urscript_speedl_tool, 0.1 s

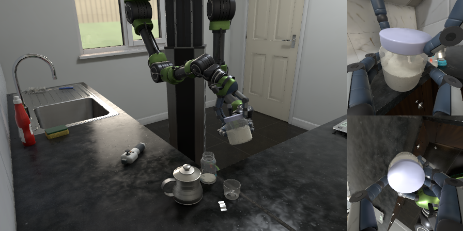R 213 359 886, 24 90 -36, -76 41 51, 68, tips 0 -41 145, 12 44 146, -12 43 145. L 223 414 872, -7 -18 -98, -96 27 2, 76, tips 0 43 145, 12 -50 147, -12 -50 147. Camera 516, -1 36 93, 100 4 0

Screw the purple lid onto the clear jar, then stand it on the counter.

speedl(in_tool([0.000, 0.000, 0.000, 0.00, 0.00, 0.00]), a=5) # right
rq_move(149) # right
set_thumb([0.000, 0.000, 0.000]) # right
set_index([0.000, 0.000, 0.000]) # right
set_middle([0.000, 0.000, 0.000]) # right
speedl(in_tool([0.000, 0.000, 0.000, 0.00, 0.00, 0.00]), a=5) # left
rq_move(131) # left
set_thumb([0.000, 0.000, 0.000]) # left
set_index([0.000, 0.000, 0.000]) # left
set_middle([0.000, 0.000, 0.000]) # left
